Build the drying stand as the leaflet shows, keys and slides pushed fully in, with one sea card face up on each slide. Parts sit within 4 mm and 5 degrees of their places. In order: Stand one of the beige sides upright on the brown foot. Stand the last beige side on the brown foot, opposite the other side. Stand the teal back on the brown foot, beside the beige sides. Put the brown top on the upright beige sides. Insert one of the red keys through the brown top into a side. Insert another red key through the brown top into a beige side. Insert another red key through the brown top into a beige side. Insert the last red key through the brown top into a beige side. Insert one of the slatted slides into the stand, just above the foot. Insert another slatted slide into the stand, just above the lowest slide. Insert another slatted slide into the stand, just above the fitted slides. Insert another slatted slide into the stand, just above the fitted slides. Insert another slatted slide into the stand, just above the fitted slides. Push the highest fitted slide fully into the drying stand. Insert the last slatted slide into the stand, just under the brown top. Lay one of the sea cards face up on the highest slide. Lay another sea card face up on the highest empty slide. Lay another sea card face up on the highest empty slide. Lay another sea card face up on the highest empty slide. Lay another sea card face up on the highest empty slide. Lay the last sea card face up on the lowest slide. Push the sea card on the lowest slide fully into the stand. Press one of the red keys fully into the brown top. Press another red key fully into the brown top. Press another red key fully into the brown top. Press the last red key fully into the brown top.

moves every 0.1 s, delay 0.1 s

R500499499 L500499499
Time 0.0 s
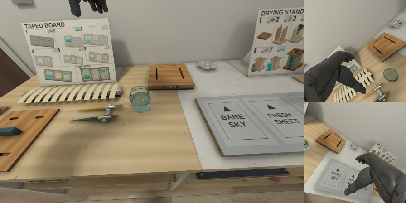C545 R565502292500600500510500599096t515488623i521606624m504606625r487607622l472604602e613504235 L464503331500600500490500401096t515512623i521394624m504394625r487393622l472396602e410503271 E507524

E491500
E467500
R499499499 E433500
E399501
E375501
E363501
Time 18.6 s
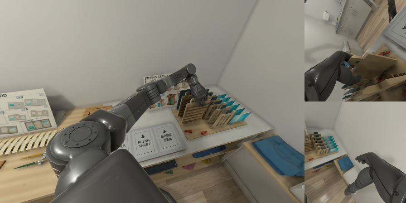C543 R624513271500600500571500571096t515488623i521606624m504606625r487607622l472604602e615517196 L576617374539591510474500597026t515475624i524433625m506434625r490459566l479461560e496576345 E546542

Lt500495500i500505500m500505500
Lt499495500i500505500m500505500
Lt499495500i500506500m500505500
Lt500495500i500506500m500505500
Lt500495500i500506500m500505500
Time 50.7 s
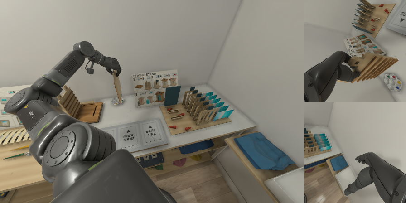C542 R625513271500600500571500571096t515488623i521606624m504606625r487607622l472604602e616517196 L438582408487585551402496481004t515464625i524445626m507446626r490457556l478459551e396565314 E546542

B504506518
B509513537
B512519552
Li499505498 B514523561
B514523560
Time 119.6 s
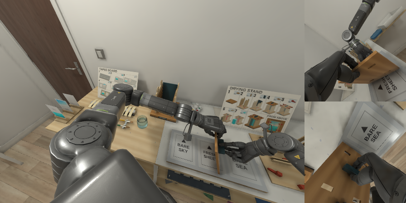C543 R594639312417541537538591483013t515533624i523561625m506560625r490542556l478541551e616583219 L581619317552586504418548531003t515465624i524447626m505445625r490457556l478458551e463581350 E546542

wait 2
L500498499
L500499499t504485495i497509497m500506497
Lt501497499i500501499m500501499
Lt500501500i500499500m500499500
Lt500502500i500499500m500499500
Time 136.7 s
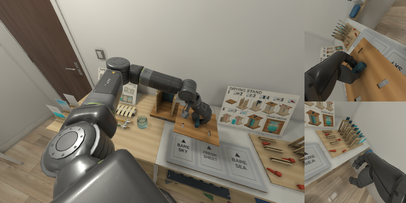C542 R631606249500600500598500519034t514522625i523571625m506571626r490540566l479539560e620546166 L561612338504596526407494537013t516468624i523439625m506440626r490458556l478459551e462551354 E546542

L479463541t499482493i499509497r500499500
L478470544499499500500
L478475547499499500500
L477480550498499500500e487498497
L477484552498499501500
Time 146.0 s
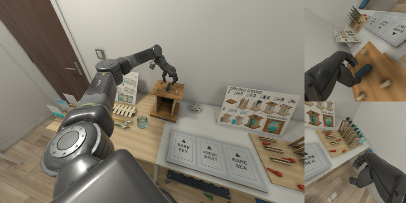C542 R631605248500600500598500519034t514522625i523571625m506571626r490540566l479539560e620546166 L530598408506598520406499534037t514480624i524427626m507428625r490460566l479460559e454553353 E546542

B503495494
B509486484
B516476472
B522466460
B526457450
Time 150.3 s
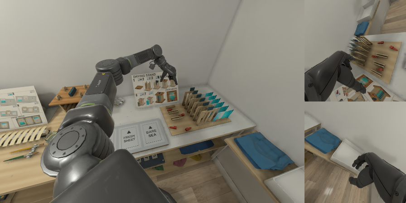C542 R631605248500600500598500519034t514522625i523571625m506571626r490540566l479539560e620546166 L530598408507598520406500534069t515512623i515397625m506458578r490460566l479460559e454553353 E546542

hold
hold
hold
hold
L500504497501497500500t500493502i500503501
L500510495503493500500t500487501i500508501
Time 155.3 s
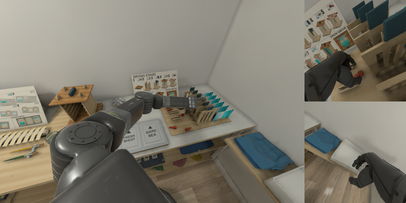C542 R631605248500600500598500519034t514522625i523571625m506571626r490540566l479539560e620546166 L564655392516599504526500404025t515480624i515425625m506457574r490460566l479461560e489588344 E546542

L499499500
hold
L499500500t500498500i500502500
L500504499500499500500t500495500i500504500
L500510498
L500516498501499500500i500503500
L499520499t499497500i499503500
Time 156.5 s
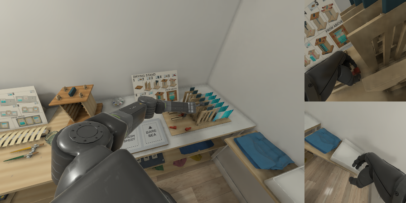C542 R631605248500600500598500519034t514522625i523571625m506571626r490540566l479539560e620546166 L564665392517598505528500404013t515473624i515432625m506457574r490460566l479461560e492593341 E546542

Lt500497500i500504500
Lt500497500
Lt500497500i500504500
Lt500497500i500504500
Lt500497500i500504500
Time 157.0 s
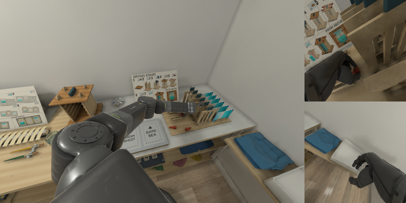C542 R631605248500600500598500519034t514522625i523571625m506571626r490540566l479539560e620546166 L564665392517598505528500404007t515469624i515436625m506457574r490460566l479461560e492593341 E546542

Lt500500499i500501500
Lt500494498i501506498m500500499r500500498l500500499
Lt501488496i502511496m500500497r500500497l500500497
Lt501485496i502514495l501500497
Lm500500497r500500497
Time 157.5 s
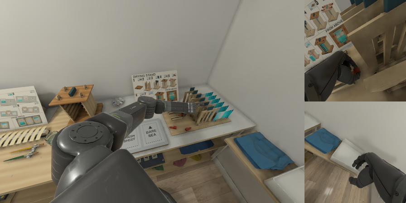C542 R631605248500600500598500519034t514522625i523571625m506571626r490540566l479539560e620546166 L564665392517598505528500404004t515467624i516439625m506456572r490460564l479461557e492593341 E546542

Lm500500497r500500497l501499498
Lm500500497l500500498
Lm500500497r500500497l500500498
Lm500500497r500500497l500500498
hold
Lm500500497r499499497l500499498
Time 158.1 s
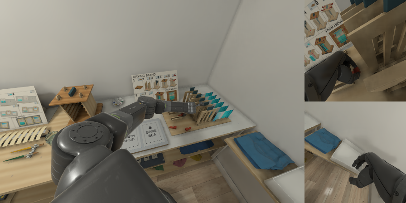C542 R631605248500600500598500519034t514522625i523571625m506571626r490540566l479539560e620546166 L564665392517598505528500404004t515467624i516439625m506456567r491460560l479460554e492593341 E546542

hold
Lm500500497l500499498
L499497499
L499490499m500499498r500499499
L499481500
L498475499e493487509
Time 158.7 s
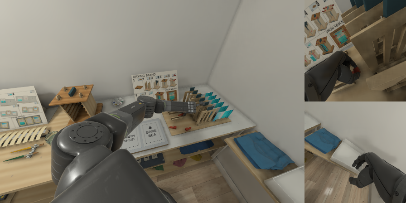C542 R631605248500600500598500519034t514522625i523571625m506571626r490540566l479539560e620546166 L564663392517598505528500404004t515467624i516439625m506456563r490459557l478459552e491593341 E546542

L495474497
L488480497499501501500t502486496r500499499l500499499
L479486499499501502500
L467490503499500502500
L457491506499500502500
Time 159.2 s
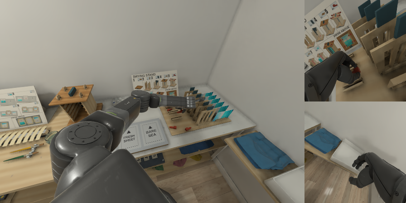C542 R631605248500600500598500519034t514522625i523571625m506571626r490540566l479539560e620546166 L559653391515599505527500404005t515467624i515439625m506455563r490457556l478458551e484587346 E546542

L449488507
L446484507500501501500e448486508
L444481507e446481506
L446480506500501500500
L448480505
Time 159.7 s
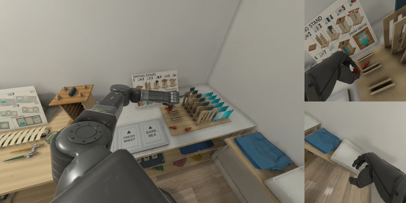C542 R631605248500600500598500519034t514522625i523571625m506571626r490540566l479539560e620546166 L532646395513599504526501404005t515467624i515439625m506455563r490457556l478458551e460582350 E546542

L448478505500501499500
L447477505
L447477504
L447476505501501500500
L447476505
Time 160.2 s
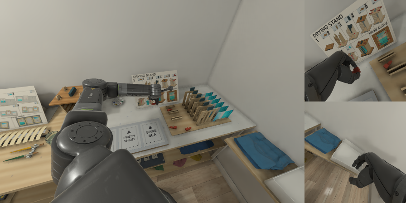C542 R631605249500600500598500519034t514522625i523571625m506571626r490540566l479539560e621546166 L506635397515599505525501403005t515467624i515439625m506455563r490457556l478458551e434572346 E546542

L448477504
L448477504500500499500
L448477505500501499500
L447477505
L449477505500501499500
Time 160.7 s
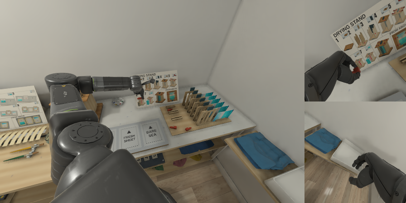C542 R631605249500600500598500519034t514522625i523571625m506571626r490540566l479539560e621546166 L476623400516599505524502403005t515467624i515439625m506455563r490457556l478458551e409557332 E546542

L449477505
L448477506e475483470
L448478506
L447479506500501499500
L447480506
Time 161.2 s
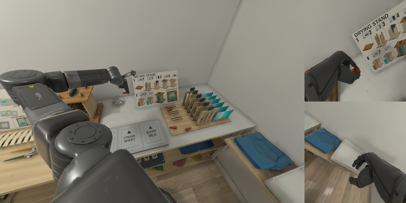C542 R631605249500600500598500519034t514522625i523571625m506571626r490540566l479539560e621546166 L449612403517598505523501403005t515467624i515439625m506455563r490457556l478458551e398548317 E546542

L447479507
L448480507
L447481507
L448482507501501500500
L447483507
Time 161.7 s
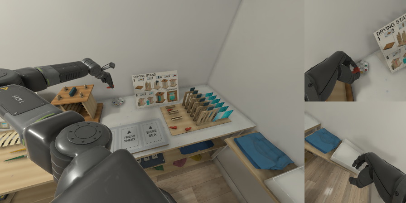C542 R631605249500600500598500519034t514522625i523571625m506571626r490540566l479539560e621546166 L424603407518598505522501403005t515467624i516439625m506455563r490457556l478458551e393544308 E546542

L447485508e496507494
L448486508499500501500
L452488508499501501500
L460490507
L470496505
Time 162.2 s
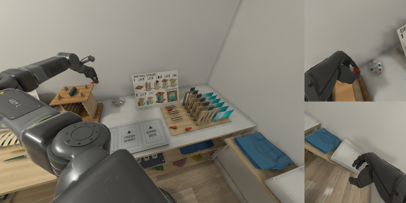C542 R631605249500600500598500519034t514522625i523571625m506571626r490540566l479539560e621546166 L396596411518598505521501402005t515467624i516439625m506455563r490457556l478458551e392547306 E546542

L479509503
L486522501
L493526500
L497522500
L499512500
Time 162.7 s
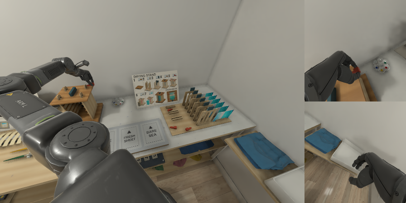C542 R631605249500600500598500519034t514522625i523571625m506571626r490540566l479539560e621546166 L388604412518598505521501402005t515467624i516439625m506455563r490457556l478458551e393550308 E546542

hold
L501499499
hold
hold
hold
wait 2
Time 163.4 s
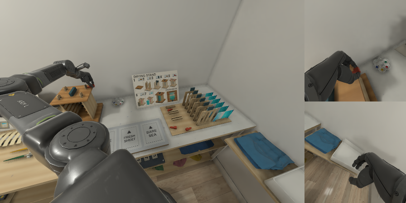C542 R631605249500600500598500519034t514522625i523571625m506571626r490540566l479539560e621546166 L388607412517598505521501402005t515467624i516439625m506455563r490457556l478458551e393551308 E546542

hold
L504498500
L505498500
hold
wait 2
L500499499499501500500
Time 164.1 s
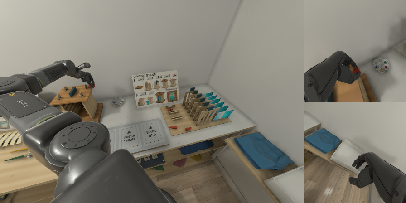C542 R631605249500600500598500519034t514522625i523571625m506571626r490540566l479539560e621546166 L389607412517598505521501402005t515467624i516439625m506455563r490457556l478458551e393550308 E546542

L499500499498502500500
L499501499498502500500
L499501499498502500500
L498500498499502500500
L497500499
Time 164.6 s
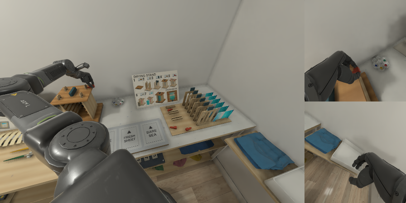C542 R631605249500600500598500519034t514522625i523571625m506571626r490540566l479539560e621546166 L388607411518598501517498402005t515467624i516439625m506455563r490457556l478458551e393552309 E546542

L495500499
L495499499
L496499499
L496499499
L497499499
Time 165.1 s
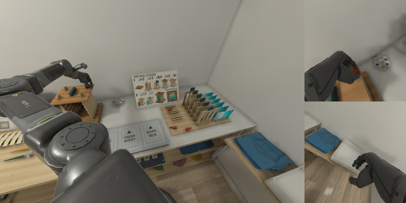C542 R631605249500600500598500519034t514522625i523571625m506571626r490540566l479539560e621546166 L385608411518598501517498402005t515467624i516439625m506455563r490457556l478458551e393552310 E546542

L497499497
L497499498
L496499499
L497499500
L498499498
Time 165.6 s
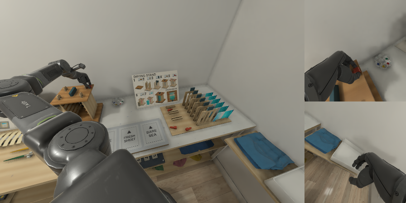C542 R631605249500600500598500519034t514522625i523571625m506571626r490540566l479539560e621546166 L382608410518598501517498402005t515467624i516439625m506455563r490457556l478458551e393553310 E546542

L498499498
L496498498
L495498499
L495499499
L496499499
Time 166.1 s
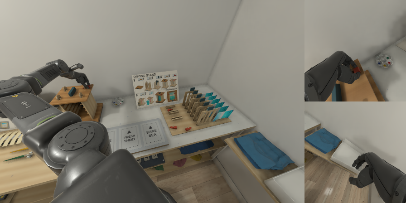C542 R631605249500600500598500519034t514522625i523571625m506571626r490540566l479539560e621546166 L380608409518598501517498401004t515467624i515439625m506455563r490457556l478458551e393553309 E546542

L496498499
L495498499
L495499498
L497499499
hold
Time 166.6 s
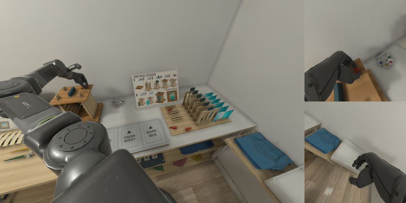C542 R631605249500600500598500519034t514522625i523571625m506571626r490540566l479539560e621546166 L377608409518598501517498401004t516467624i515439625m506455563r490457556l478458551e393554310 E546542

hold
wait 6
L501498499t501489496i502509497
L501497499t500496499i500503499
Lt500501500i500499500
Lt500502500
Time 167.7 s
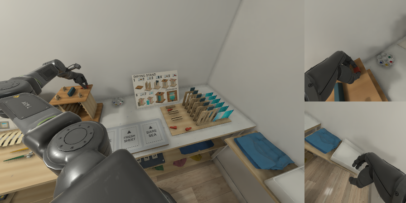C542 R631605249500600500598500519034t514522625i523571625m506571626r490540566l479539560e621546166 L377607409518598501517498402005t516466624i516438625m506455563r490457556l478458551e393554310 E546542

Lt500502500i500499500
Lt500502500i500498500
Lt500504500i500496500
hold
Lt500504500i500499500m500501503r500501502l500501501
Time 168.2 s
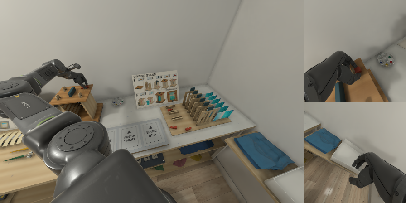C542 R631605249500600500598500519034t514522625i523571625m506571626r490540566l479539560e621546166 L377607409518598501517498402011t516471624i515434625m506455563r490457556l478458551e393554310 E546542

hold
L501497500
L501490500r500500501l501500501
L502481500
L502476500m500500502r500500502l501501502
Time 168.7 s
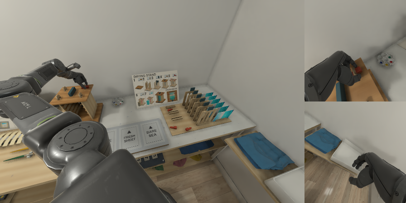C542 R631605249500600500598500519034t514522625i523571625m506571626r490540566l479539560e621546166 L376605409518598501517498402014t516474624i515434625m506456565r490458558l478459552e393553310 E546542

L502476500i500499500m500500505r500500503l500501504
L502485499r500500504
Lt499500500m500500505r500500504l500500503
Lm500500504
L501499501r500500502l500500502
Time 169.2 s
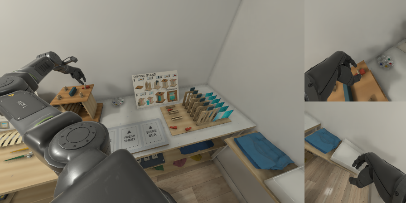C542 R631605249500600500598500519034t514522625i523571625m506571626r490540566l479539560e621546166 L377598409518598501517498402014t516474624i515432625m506457570r490458562l478460556e393551310 E546542

Lm500500502r500500502
L502498500
L504498499t500498500i499502500m500500501r500501502l501501502
L510496498499500501500t500496500i500507500
L520494498498500501500
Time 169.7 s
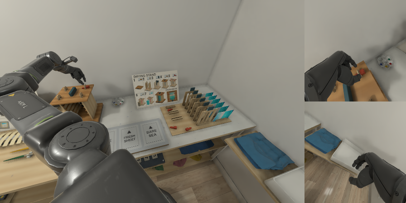C542 R631605249500600500598500519034t514522625i523571625m506571626r490540566l479539560e621546166 L377598409518598501517498402013t515473624i515433625m507457574r490459565l478460559e393551309 E546542

L534492497497499502500t500496500
L544492496498498503500t500497500i500504500
L553494496498498503500t500497500i500503500
L557497496499497503500t500497500
L559500496499496503500t500499500
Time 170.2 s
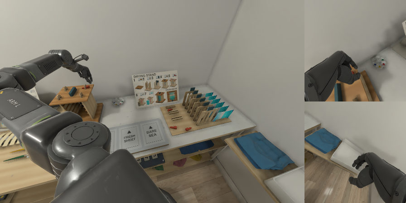C542 R632605249500600500598500519034t514522625i523571625m506571626r490540566l479539560e621546166 L394595407514599498520495402004t515468624i516441625m507457574r490459566l479461559e392545306 E546542

L559503497500496503500t500494498i501506498m500500499r500500499l500500499
L558506498501496502500t499500500i500501500m500500501r500501500l500501500
L559508498501496502500t500495499i501505499m500500499r500500499l500500499
L558509498501495502500t501491497i501508497m500500497r500500497l500500498
L558510498501495502500t500501501i499497501m499500500r500500501l500500501
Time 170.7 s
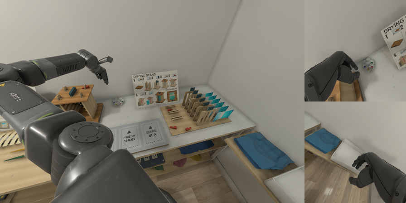C542 R631605249500600500598500519034t514522625i523571625m506571626r490540566l479539560e621546166 L423597406509600499526497404000t515465624i516444625m507457574r490460566l479461559e395541310 E546542

L557512499501495503500t500503502
L557513499501496503500i499494502m500500502r500500502
L556515500501496502500
L555516500501496502500
L555517500501496502500
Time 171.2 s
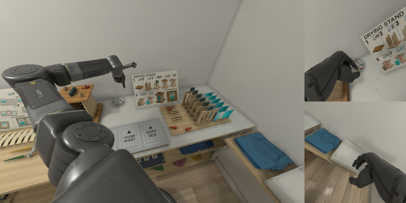C542 R631605249500600500598500519034t514522625i523571625m506571626r490540566l479539560e621546166 L452604406504600502534500406000t515465625i516442626m506457574r490460566l478461560e403548324 E546542

L555518500501496502500
L554520501501496502500
L554521501500496502500e544531529
L554522501500496502500e546528525
L554521501501496502500e550528522
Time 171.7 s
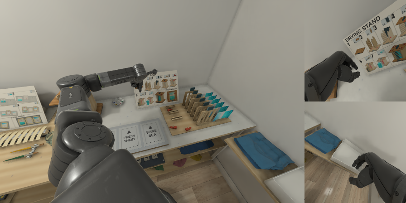C542 R631605249500600500598500519034t514522625i523571625m506571626r490540566l479539560e621546166 L482615407500600503542503409000t515465625i516442626m506457574r490460566l478461560e426568343 E546542

L552524501500496502500
L551525501500497502500
L549525501500497502500
L550527501500497501500
L548528502499497501500
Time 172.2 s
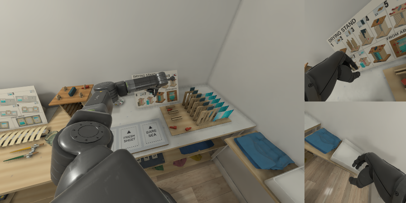C542 R631605249500600500598500519034t514522625i523571625m506571626r490540566l479539560e621546166 L508628408496600502547504412000t515465625i516442626m506457574r490460566l478461560e453581349 E546542

L548529502499498501500
L547530502499498500500
L545532501499498499500
L540532500499498499500
L534531498500498498500
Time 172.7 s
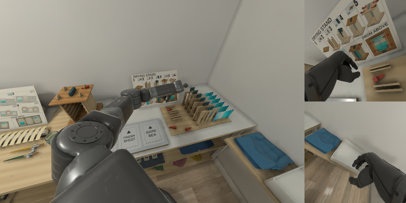C542 R631605249500600500598500519034t514522625i523571625m506571626r490540566l479539560e620546166 L530643409496600499551502414000t515465625i516442626m506457574r490460566l478461560e476587347 E546542

L524526496501498497500
L513519494502497496500
L505510496
hold
hold
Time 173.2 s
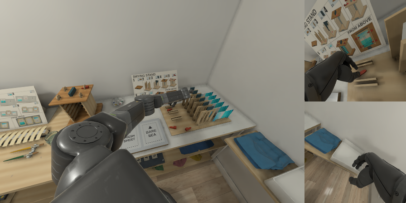C542 R631605248500600500598500519034t514522625i523571625m506571626r490540566l479539560e620546166 L542655407500600500554500416000t515465625i516442626m506457574r490460566l478461560e490591342 E546542

hold
hold
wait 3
L498499499
L497499499
L496499499e497497502
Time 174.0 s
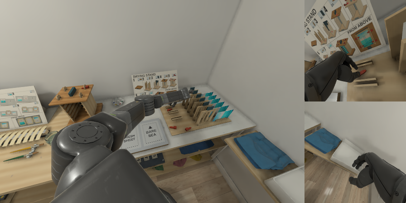C542 R631605248500600500598500519034t514522625i523571625m506571626r490540566l479539560e620546166 L541655408500600500554500416000t515465625i516442626m506457574r490460566l478461560e490591342 E546542

hold
hold
hold
hold
L499507500t500493500i501505500
L498516500
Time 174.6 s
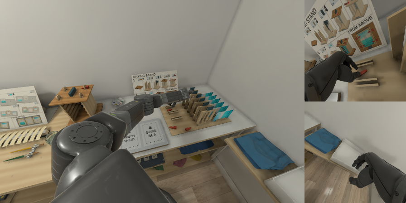C542 R631605248500600500598500519034t514522625i523571625m506571626r490540566l479539560e620546166 L541656408500600500554500416000t515464625i516443626m506457574r490460566l478461560e490591342 E546542

L498521500t500493500i501506500
L498518500t500496499i500503499
L495511498t501492497i501508497m500500499r500500499l500499498
L490504497500500499500t501489496i502511496m500500497r500500497l501500497
L488500497t500495498i500503499l501500497
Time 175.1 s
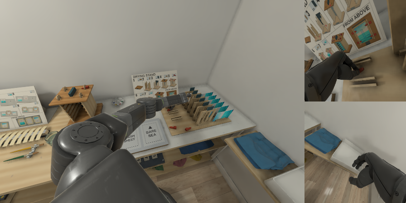C542 R631605248500600500598500519034t514522625i523571625m506571626r490540566l479539560e620546166 L539664407500600500554500416000t515460625i517449625m506457573r490460566l478461559e492594340 E546542

L487499497t500498499i500499500l500500498
L488499497m500500501r499500500l500499500
L488500496r500500502l500500502
L489500496m500500502
L489499497m500500502r500500502
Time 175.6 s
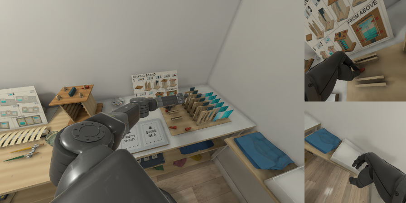C542 R631605248500600500598500519034t514522625i523571625m506571626r490540566l479539560e620546166 L534664406501600500554500416000t515461625i517450625m506457572r490460564l479461558e483595342 E546542

L491497498t500496499l500500501
L493493498t500495499
L495485497
L494479496t500496499
L491480494t500496499
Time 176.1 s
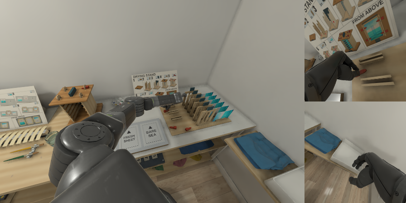C542 R631605248500600500598500519034t514522625i523571625m506571626r490540566l479539560e620546166 L530660405501600500554500416000t515461625i517450625m506457574r490460566l478461559e477595344 E546542

L488485492e482493506
L491492494
hold
L500499499
L500499499
